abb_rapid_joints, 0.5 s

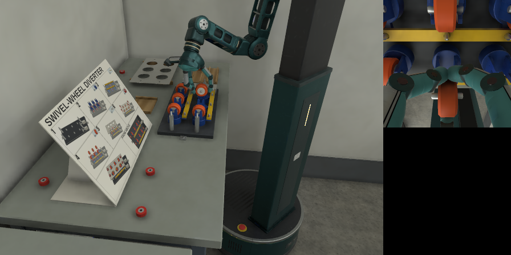R joints -69 3 118 23 -91 155, 152 322 114, -9 -9 -99, 22 -97 7, 33, tips 0 -7 152, 8 4 152, -51 29 154. Torso joints 811. Base. Camera -655 1026 632, 64 -54 -55, -65 -76 1
MoveAbsJ [-68.6,2.6,117.8,23.4,-91.3,154.9], vmax, fine, tool0;
g_MoveTo 32.7;
Set_thumb [0.0,-6.7,151.9];
Set_index [7.6,4.4,152.3];
Set_middle [-50.6,29.2,153.6];
Set_torso [810.5];
Set_base [0.0,0.0,0.0];

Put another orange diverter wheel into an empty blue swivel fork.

MoveAbsJ [-68.9,1.6,114.2,23.2,-87.3,152.8], vmax, fine, tool0;
g_MoveTo 17.8;
Set_thumb [0.0,-2.2,149.3];
Set_index [4.7,2.6,150.6];
Set_middle [-43.5,24.8,153.7];
